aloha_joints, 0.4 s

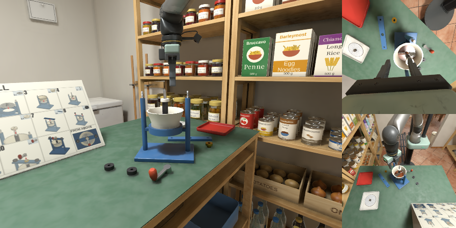R joints 30 39 5 66 -3 74 -67, 598 -286 255, 0 0 -100, -67 75 0, 48. Torso joints 578. Base. Camera 166 212 292, 65 -73 -22, -75 -66 -2
[0.523, 0.687, 0.085, 1.157, -0.054, 1.298, -1.171, 0.43, 0.578, 0.000, 0.000, 0.000]

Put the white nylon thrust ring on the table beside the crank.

[0.469, 0.611, 0.095, 1.264, -0.056, 1.267, -1.112, 0.43, 0.578, 0.000, 0.000, 0.000]
